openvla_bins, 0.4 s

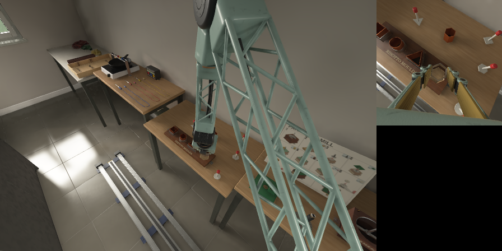R 112 157 996, 12 35 93, 96 19 -20, 51. Base. Head 14 45. Camera 889, 0 -71 -70

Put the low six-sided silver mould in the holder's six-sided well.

125 139 131 128 126 127 64 128 128 128 128 128
